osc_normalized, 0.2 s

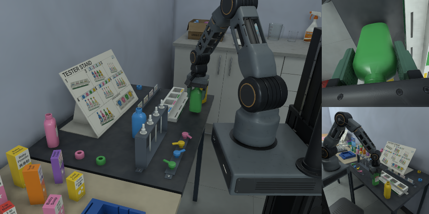R 200 -401 99, 0 0 -100, 92 -39 0, 57. Base. Camera 404 788 609, -3 -90 -44, -100 2 2

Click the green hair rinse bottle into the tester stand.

[0.080, -0.100, 0.078, -0.003, 0.000, -0.296, -0.04, 0.000, 0.000, 0.000]
